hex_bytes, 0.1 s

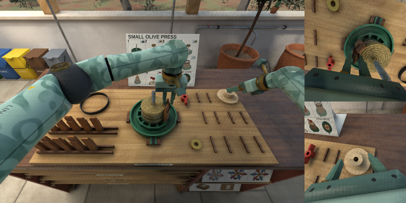R 421 437 486, -25 77 60, 92 0 38, 75. L 67 402 365, 0 100 0, -100 0 0, 20. Base. Head 0 48. Camera 552, 0 74 67, 100 0 0

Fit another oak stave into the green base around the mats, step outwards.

80080080080080080051781E8177958018037F0D20800800800800800
